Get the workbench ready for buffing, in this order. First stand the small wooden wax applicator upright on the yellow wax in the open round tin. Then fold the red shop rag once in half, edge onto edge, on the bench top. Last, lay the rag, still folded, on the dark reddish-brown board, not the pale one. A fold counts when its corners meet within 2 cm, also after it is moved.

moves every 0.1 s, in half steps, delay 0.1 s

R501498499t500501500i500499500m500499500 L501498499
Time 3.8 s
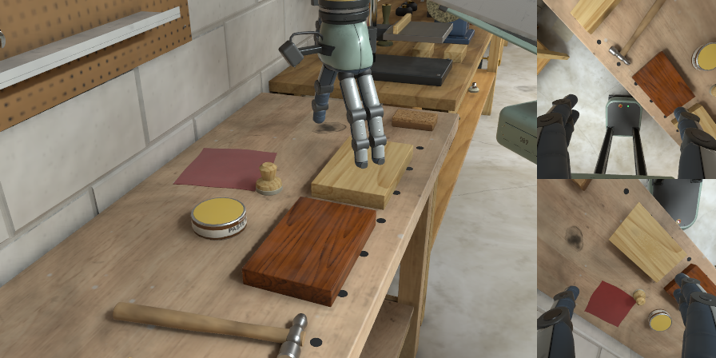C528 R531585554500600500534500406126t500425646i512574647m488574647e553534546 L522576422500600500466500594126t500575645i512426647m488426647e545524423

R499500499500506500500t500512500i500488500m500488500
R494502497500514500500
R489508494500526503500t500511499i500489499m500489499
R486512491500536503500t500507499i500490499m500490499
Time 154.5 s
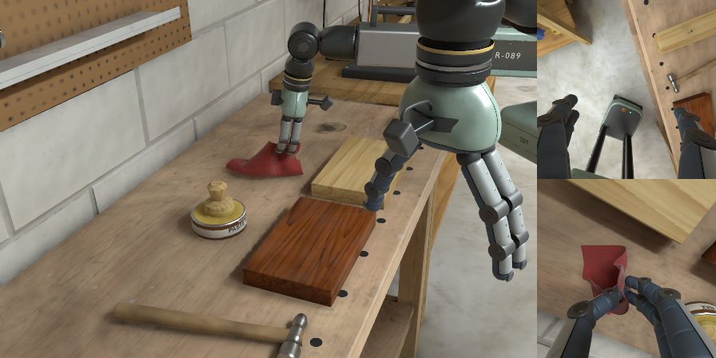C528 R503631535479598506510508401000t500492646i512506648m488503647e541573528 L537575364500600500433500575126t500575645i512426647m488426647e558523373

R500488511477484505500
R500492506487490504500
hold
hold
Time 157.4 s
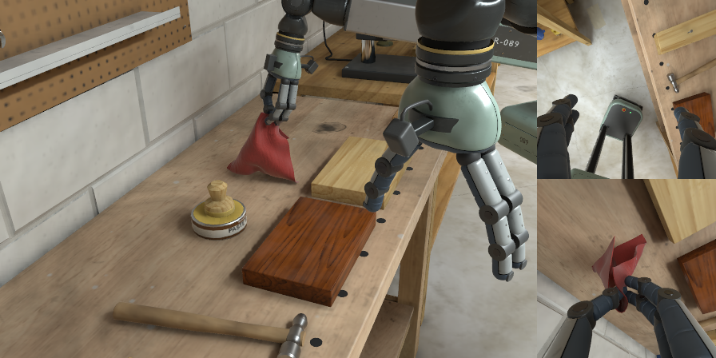C528 R498611537480598491556504417000t500492646i512506648m488503647e532554537 L537575364500600500433500575126t500575645i512426647m488426647e558523374

R507422562514494468500
R509436571511496476500
R511450578507496485500
R513462581
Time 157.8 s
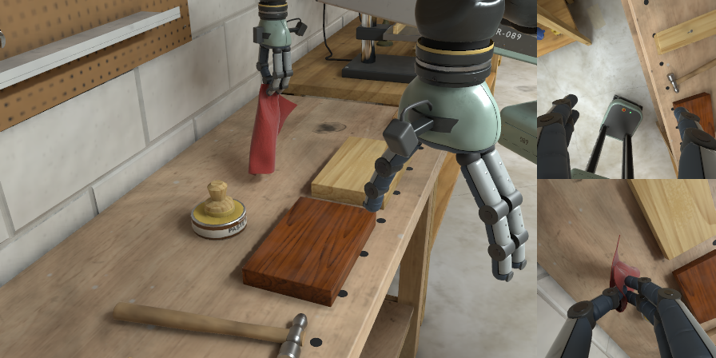C528 R499598548498600499559500419000t500492646i512506648m488503647e523543544 L537575364500600500433500575126t500575645i512426647m488426647e558523374

R516468584
R518472585501498499500
R516472587
R515476582501496499500
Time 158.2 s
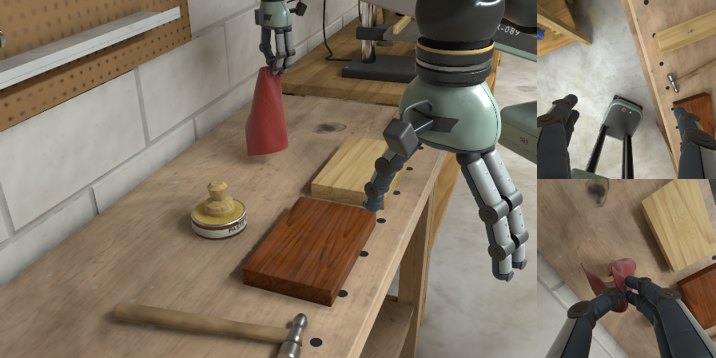C528 R502593563500600500560500420000t500492646i512506648m488503647e524539557 L537575364500600500433500575126t500575645i512426647m488426647e558523373

R512482574503498500500
R506502541507498499500
R497522508511498497500
R491536481514498495500
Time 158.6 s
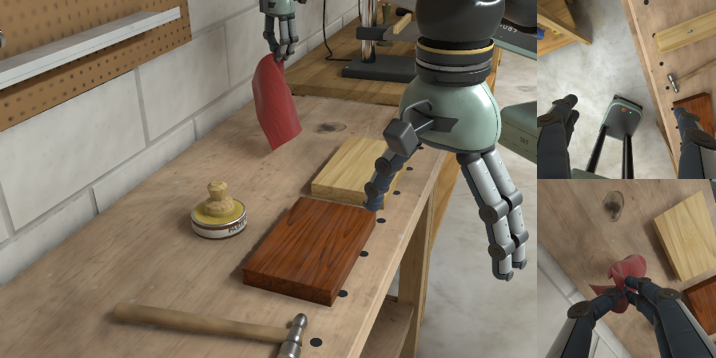C528 R503591574501600502561501421000t500492646i512506648m488503647e525538563 L538575364500600500433500574126t500575645i512426647m488426647e558523373

R488540470514500495500
R490538469513500496500
R488538467511500495500
R488536467510500496500
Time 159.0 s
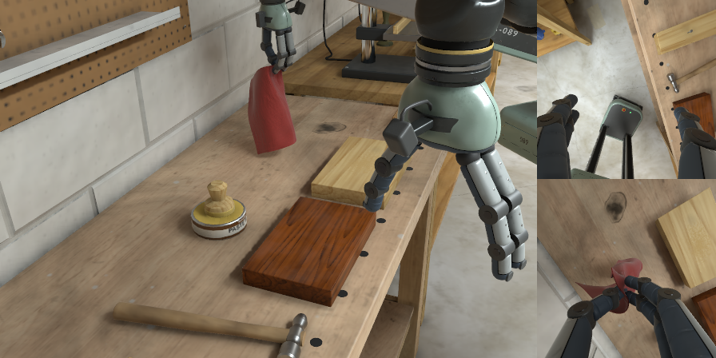C528 R501599570504599510562505422000t500492646i512506647m488503647e522545555 L537575364500600500433500575126t500575645i512426647m488426647e558523374

R487538466510500496500
R487536466510498496500
R488534464510498496500
R487534466510498496500
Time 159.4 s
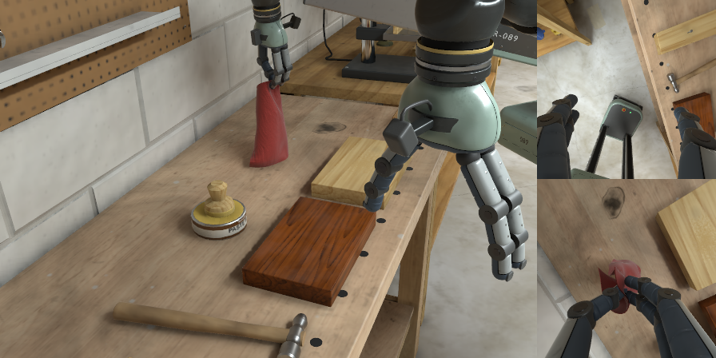C528 R499605564507598516562509422000t500492646i512506647m488503647e518551547 L537575364500600500433500575126t500575645i512426647m488426647e558523374

R487534463510498496500
R485534464510498496500
R487534463509498497500
R487534466509498497500
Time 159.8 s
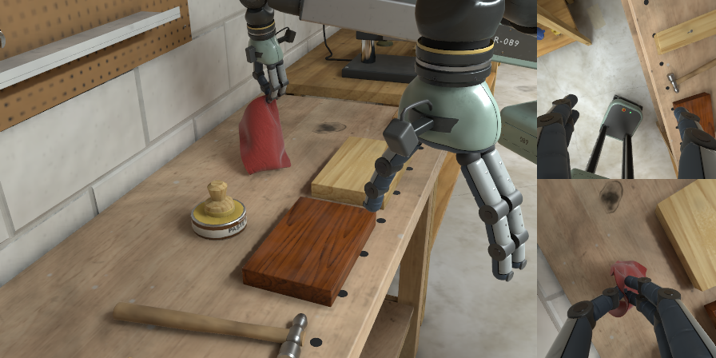C528 R497612558509597522564512424000t500492646i512506647m488503647e515557539 L537575364500600500433500575126t500575645i512426647m488426647e558523374

R485532464509498497500
R487532466510498496500
R488528470509498497500
R492518480
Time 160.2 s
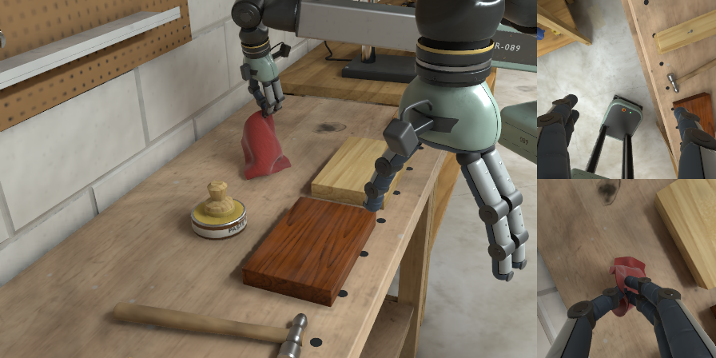C528 R494618552510596528565514425000t500492646i512506647m488503647e512563531 L537575364500600500433500575126t500575645i512426647m488426647e558523374

hold
hold
hold
hold
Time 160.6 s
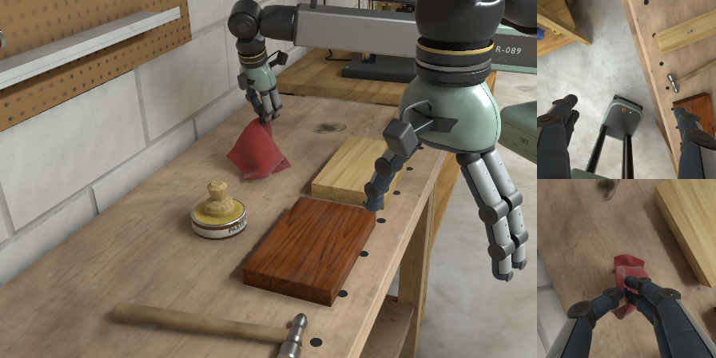C528 R493619550511595529565515426000t500492646i512506647m488503647e512564530 L537575364500600500433500575126t500575645i512426647m488426647e558523374

hold
hold
hold
hold
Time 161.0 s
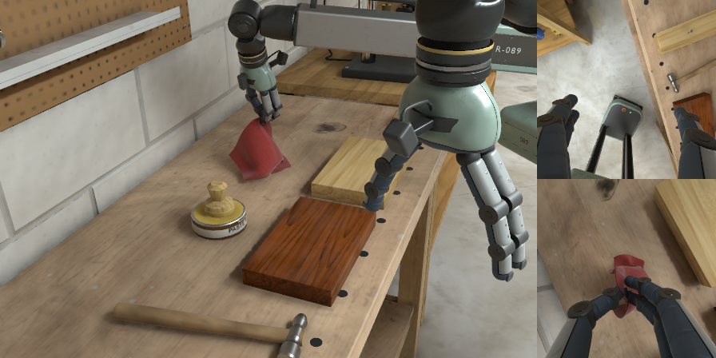C528 R493619550511595529565515426000t500492646i512506647m488503647e512564530 L537575364500600500433500575126t500575645i512426647m488426647e558523374

hold
hold
hold
hold
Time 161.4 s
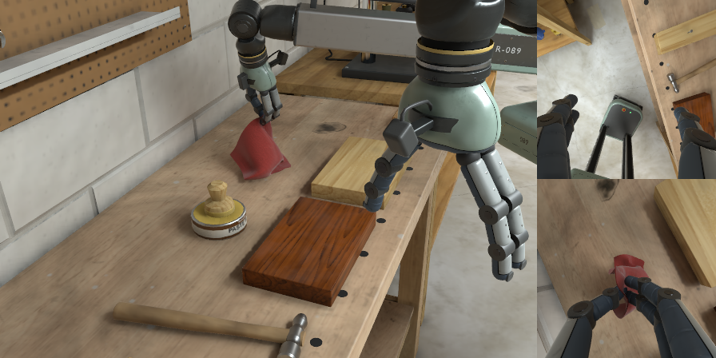C528 R493619550511595529565515426000t500492646i512506647m488503647e512564530 L537575364500600500433500575126t500575645i512426647m488426647e558523374

hold
hold
hold
hold
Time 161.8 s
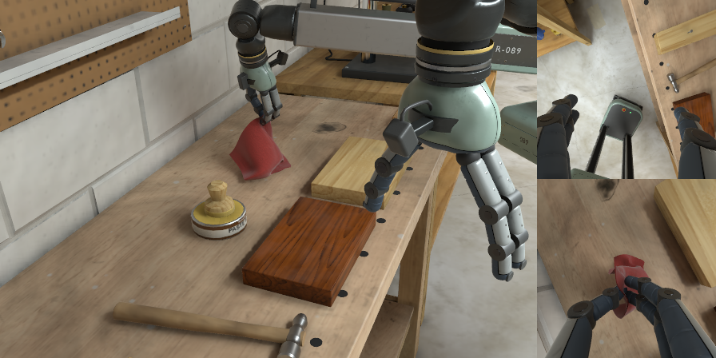C528 R493619550511595529565515426000t500492646i512506647m488503647e512564530 L537575364500600500433500575126t500575645i512426647m488426647e558523374

hold
hold
hold
hold
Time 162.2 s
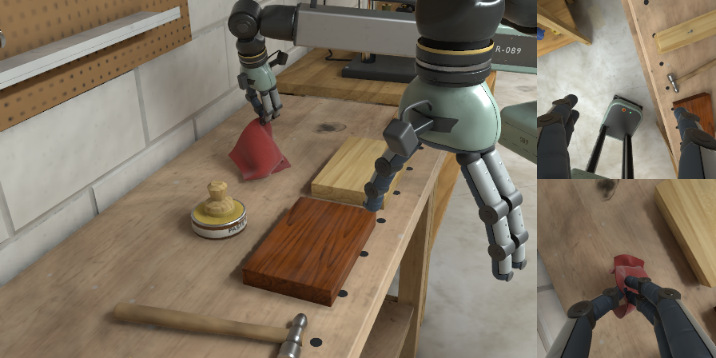C528 R493619550511595529565515426000t500492646i512506647m488503647e512564530 L537575364500600500433500575126t500575645i512426647m488426647e558523374

hold
R504498504497504500500
R505498511496510501500
R508498520491520503500
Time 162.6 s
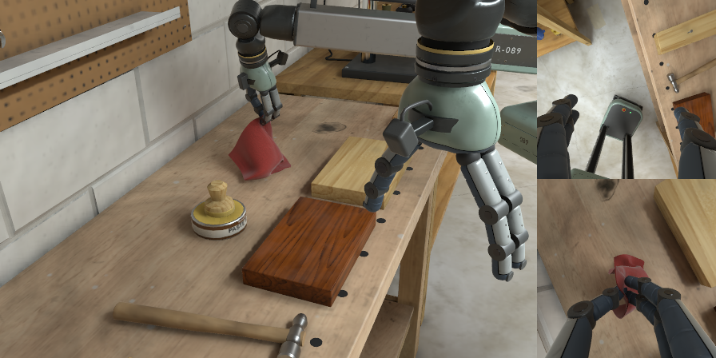C528 R494619551511595528564515425000t500492646i512506647m488503647e512564531 L537575364500600500433500575126t500575645i512426647m488426647e558523374

R509500527489526505500
R510500534484532507500
R512502539481536507500
R514502541481540507500
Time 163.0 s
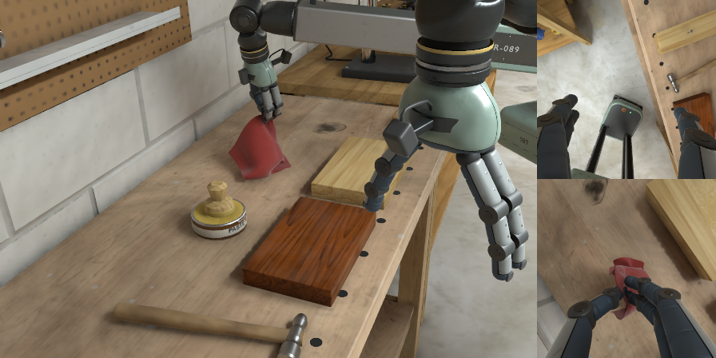C528 R495620555512597519551511415000t500492646i512505647m488503647e513563541 L537575364500600500433500575126t500575645i512426647m488426647e558523374

R516502540480540505500
R517504541481542507500
R520504542480540505500
R524508543480542505500
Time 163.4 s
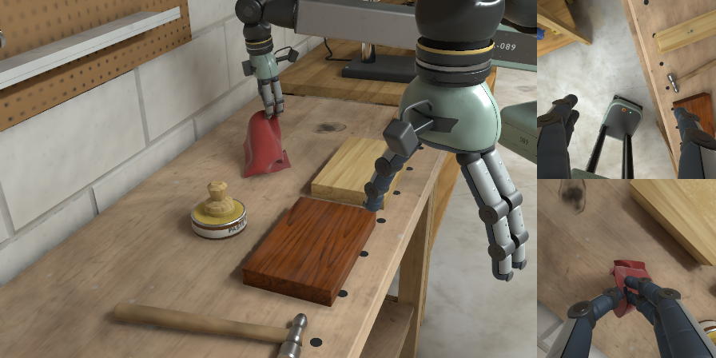C528 R498621562511599505528501404000t500492646i512505647m488503647e515563554 L537575364500600500433500575126t500575645i512426647m488426647e558523373

R529510542480540505500
R534516542480540505500
R539518541482540504500
R543520539480538502500
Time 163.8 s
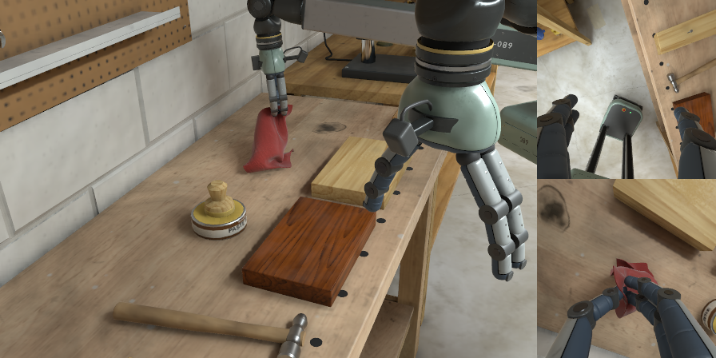C528 R503623569508599490504490401000t500492646i512505647m488502647e522565567 L537575364500600500433500575126t500575645i512426647m488426647e558523374

R544520538482536501500
R542520535483534502500
R537518531484530501500
R531514523489524500500
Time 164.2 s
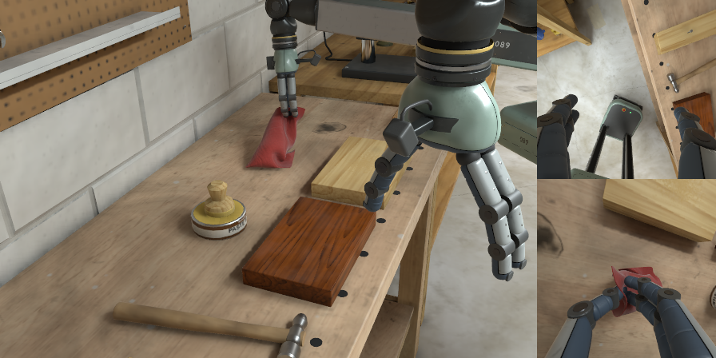C528 R510627576503598478483479404000t500492646i512505647m488502647e531570578 L537575364500600500433500575126t500575645i512426647m488426647e558523374

R522510518492518500500
R514504509
hold
hold
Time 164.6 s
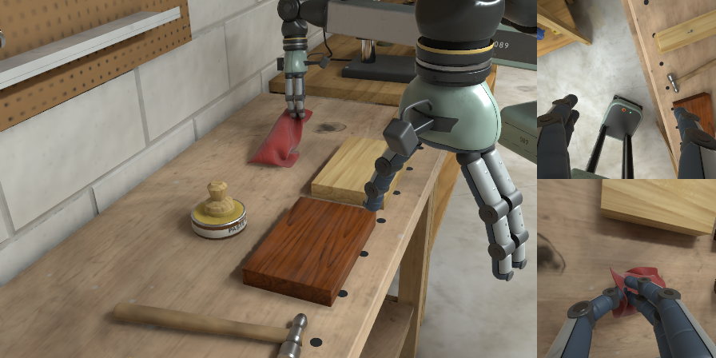C528 R513629578500596473473474407000t500492646i512505647m488502647e535571582 L537575364500600500433500575126t500575645i512426647m488426647e558523374

R500498500
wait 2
R500488500504498499500
R500476503509494497500
R498460504516488496500
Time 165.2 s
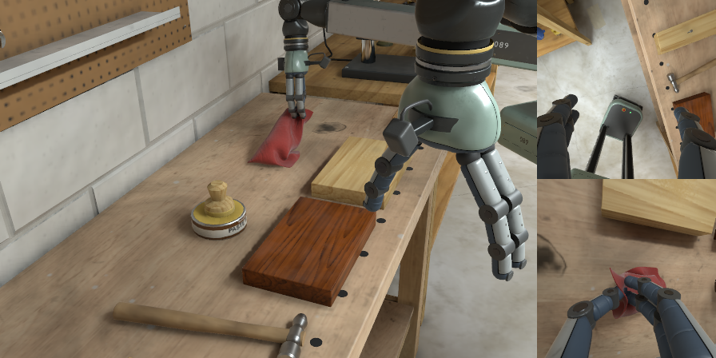C528 R513628579501597475474476407000t500492646i512505647m488502647e534570581 L537575364500600500433500575126t500575645i512426647m488426647e558523374

R497446508521482496500
R495434510527476494500
R495424513531474492500
R494420514533472491500
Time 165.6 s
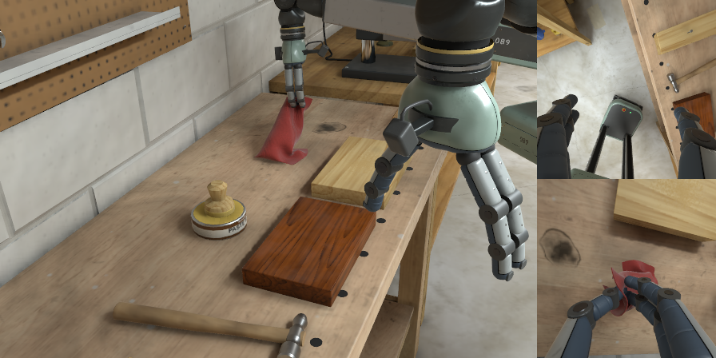C528 R513619581506599488484489402000t500492646i512505647m488502647e531560575 L537575364500600500433500575126t500575645i512426647m488426647e558523374

R494418520533472494500
R494422525533470494500
R492426532530468494500
R489430538528468495500
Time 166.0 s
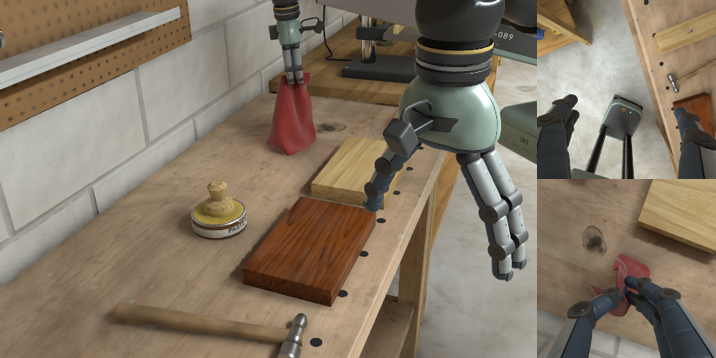C528 R512606585510599509501509400000t500492646i512505647m488503647e527549569 L537575364500600500433500575126t500575645i512426647m488426647e558523374

R489434544528468495500
R489436546527470496500
R489442544527470496500
R489454529526472495500
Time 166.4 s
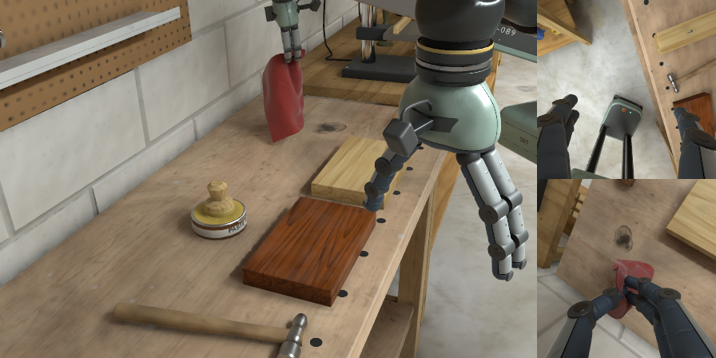C528 R510594593510596527520524405000t500492646i512505647m488503647e526541567 L537575364500600500433500575126t500575645i512426647m488426647e558523374

R490474507526476495500
R491498479524482494500
R494518459521488493500
R493530446519492493500
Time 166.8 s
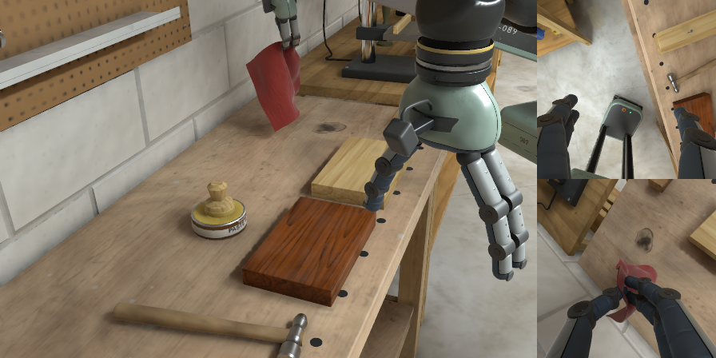C528 R508590594508591542534537413000t500493646i512505647m488503647e525543558 L537575364500600500433500575126t500575645i512426647m488426647e558523374

R496532443516494493500
R494534442514494495500
R494534445510496496500
R494536445509498497500
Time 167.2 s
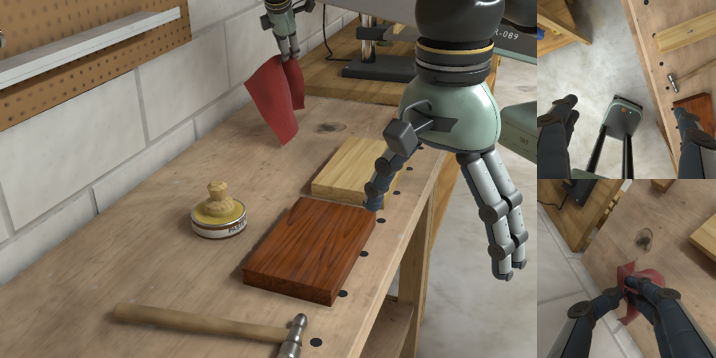C528 R507596585509586551539544419000t500493646i512505647m488503647e524550546 L537575364500600500433500575126t500575645i512426647m488426647e558523374

R494536448
R493538446504500499500
R494536448
R494538448503500500500
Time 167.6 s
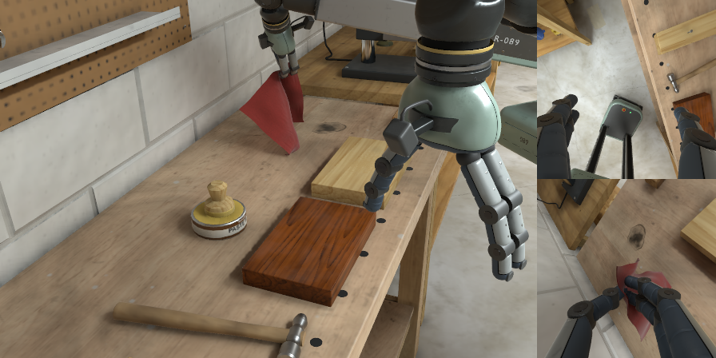C528 R505603575510584554540546421000t500493646i512505647m488503647e523557537 L537575364500600500433500575126t500575645i512426647m488426647e558523374

R496536449
R496532455
R495526463
R496516476501500499500
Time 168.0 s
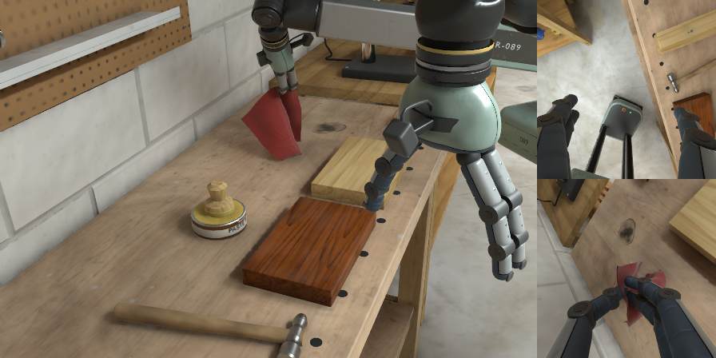C528 R505609567510583555540547421000t500493646i512505647m488503647e523562530 L537575364500600500433500575126t500575645i512426647m488426647e558523374

hold
hold
hold
hold
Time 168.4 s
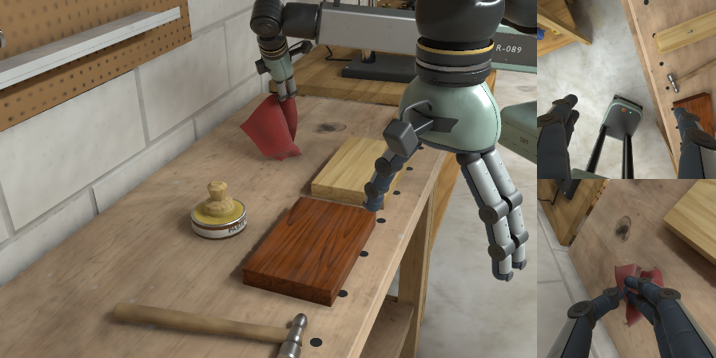C528 R504611565511583555540547422000t500493646i512505647m488503647e522563528 L537575364500600500433500575126t500575645i512426647m488426647e558523374

hold
hold
hold
hold
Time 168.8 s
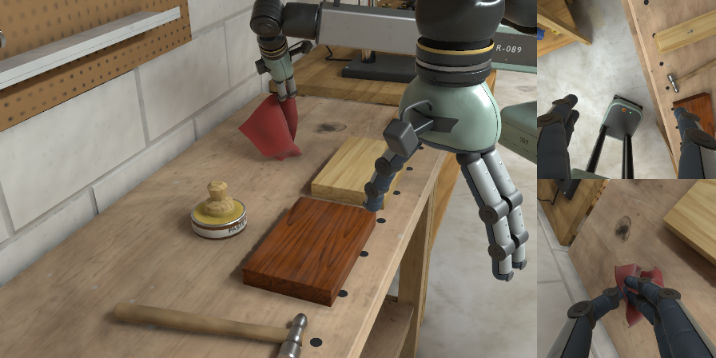C528 R504611565511583555540547421000t500493646i512505647m488503647e522563528 L537575364500600500433500575126t500575645i512426647m488426647e558523374

hold
hold
hold
hold
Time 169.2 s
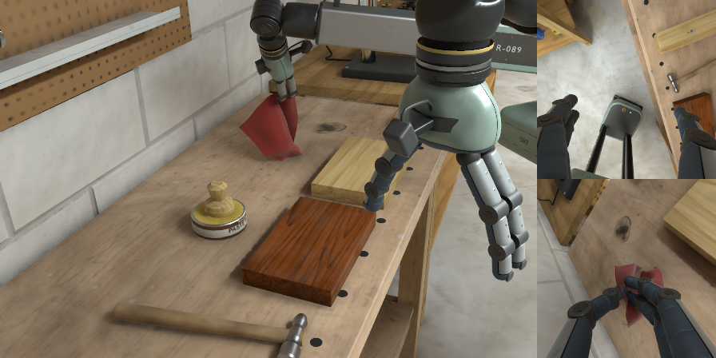C528 R504611565511583555540547421000t500493646i512505647m488503647e522563528 L537575364500600500433500575126t500575645i512426647m488426647e558523374

hold
hold
R499506484503500503500
R498514469507500504500
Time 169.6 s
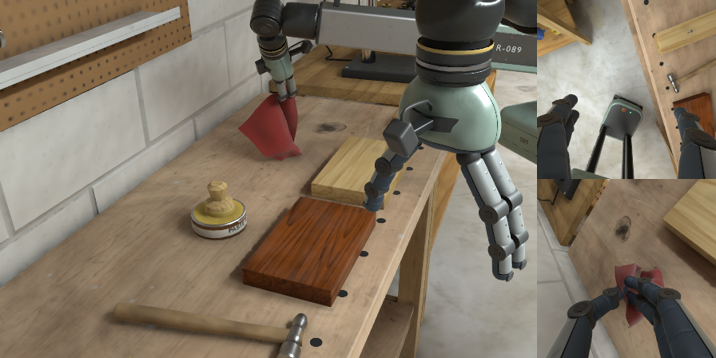C528 R504611565511583555540547421000t500493646i512505647m488503647e523564528 L537575364500600500433500575126t500575645i512426647m488426647e558523374

R496522452511502506500
R494524445515504507500
R495526439515504507500
R495528439515504507500
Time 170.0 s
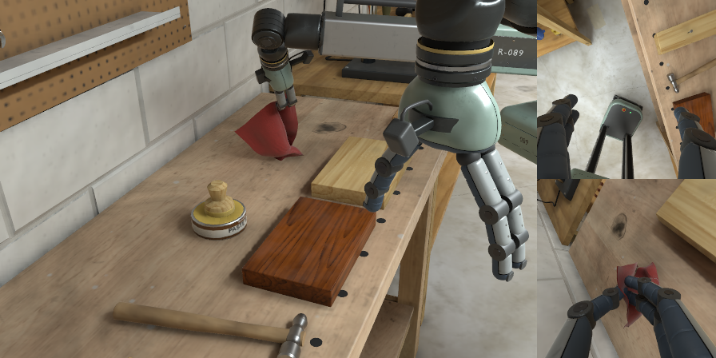C528 R503615557508579561537554424000t500493646i512505647m488503647e523569517 L537575364500600500433500575126t500575645i512426647m488426647e558523374

R496530440514504509500
R496532443512506510500
R499536446512506510500
R499538449512508510500
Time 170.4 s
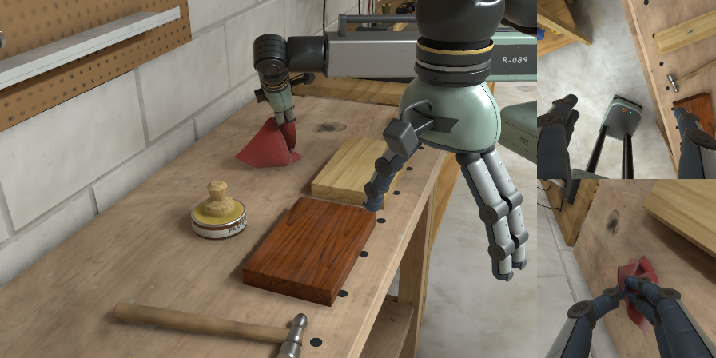C528 R502620547506574567532562428000t500493646i512505647m488503647e524577506 L537575364500600500433500575126t500575645i512426647m488426647e558523374

R500540453512508513500
R500540453512508513500
R501540455512508513500
R501540455511508512500
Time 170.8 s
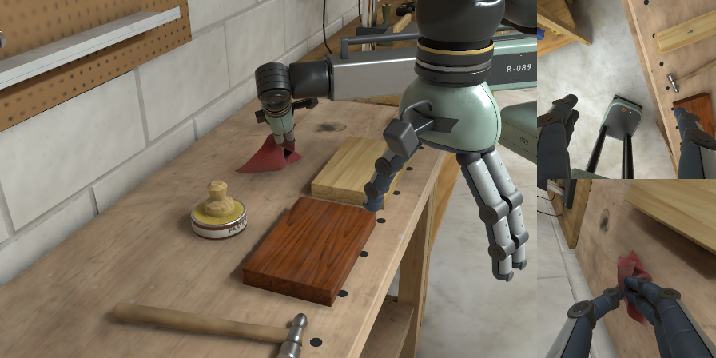C528 R502627539504569572524570432000t500493646i512505647m488503647e525585496 L537575364500600500433500575126t500575645i512426647m488426647e558523374

R500536459510508510500
R500530465508506509500
R501518477506504506500
hold
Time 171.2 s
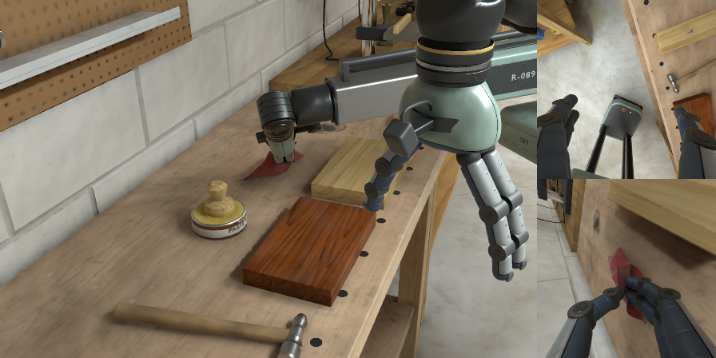C528 R502634532503565576517575436000t500493646i512505647m488503647e525592489 L537575364500600500433500575126t500575645i512426647m488426647e558523374

hold
R500500500
hold
hold
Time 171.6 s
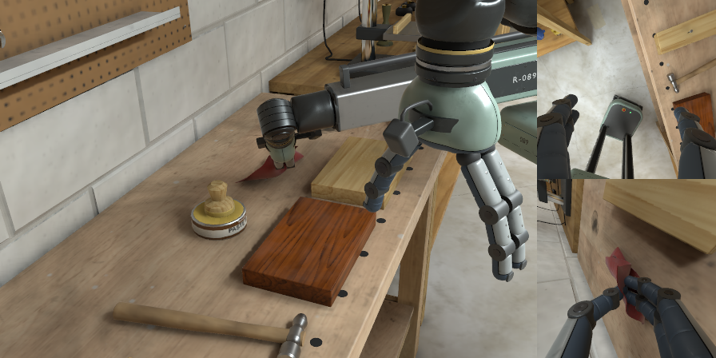C528 R502634531503564577516575436000t500493646i512505647m488503647e524593489 L537575364500600500433500575126t500575645i512426647m488426647e558523374

hold
R504508499498502504500
R507518499497504508500
R509528497497506511500
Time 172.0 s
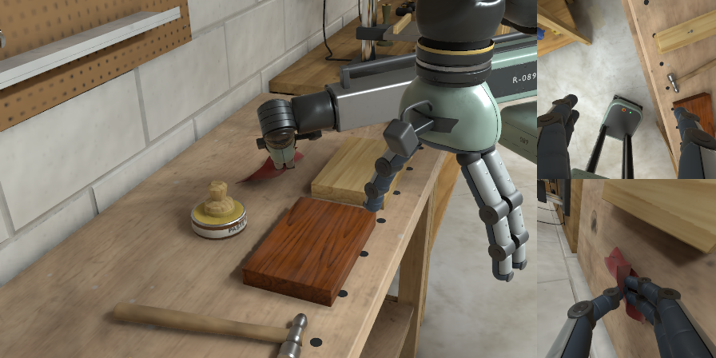C528 R502636531503565576514575435000t500493646i512505647m488503647e525593489 L537575364500600500433500575126t500575645i512426647m488426647e558523374

R510530499497506514500
R510530499498506513500
R509526497497506511500
R504518499
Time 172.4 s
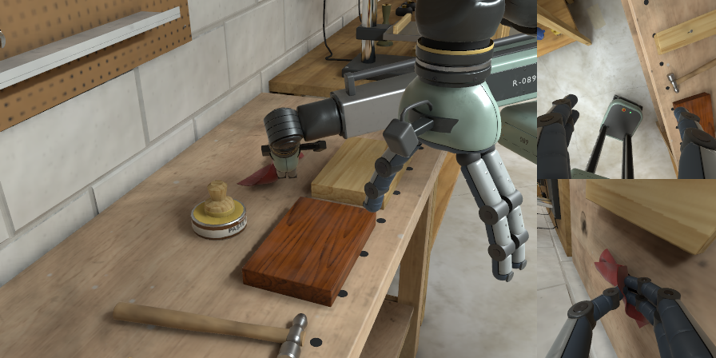C528 R504641531501566575506575434000t500493646i512505647m488503647e528597489 L537575364500600500433500575126t500575645i512426647m488426647e558523374

hold
hold
hold
Rt500514493
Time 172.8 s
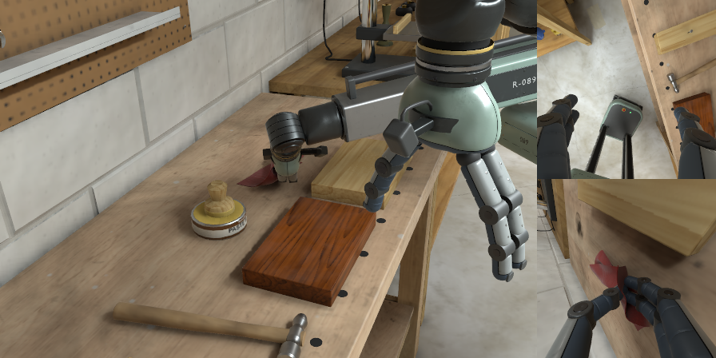C528 R504643531500567574504574433000t500493646i512505647m488503647e528598490 L537575364500600500433500575126t500575645i512426647m488426647e558523374

Rt500507495i500495496m500495496
Rt500495499i500506499m500508499
Rt500487500i500514500m500516500
Rt500486501i500515500m500517500
hold
Rt500495500i500505500m500506500
